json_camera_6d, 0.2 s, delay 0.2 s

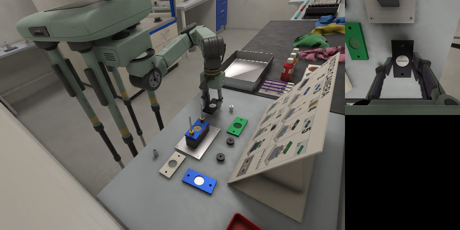R 177 -52 764, 15 76 64, -78 -30 54, 47. Base. Camera 532, -16 -75 -64
{"arm": {"position": [0.177, -0.052, 0.764], "rotation": [-0.602, 0.582, -0.546, -0.784, -0.300, 0.544], "gripper": 0.047}, "base": [0.000, 0.000, 0.000]}

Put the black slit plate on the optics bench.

{"arm": {"position": [0.183, -0.028, 0.786], "rotation": [-0.601, 0.586, -0.544, -0.784, -0.298, 0.545], "gripper": 0.038}, "base": [0.000, 0.000, 0.000]}
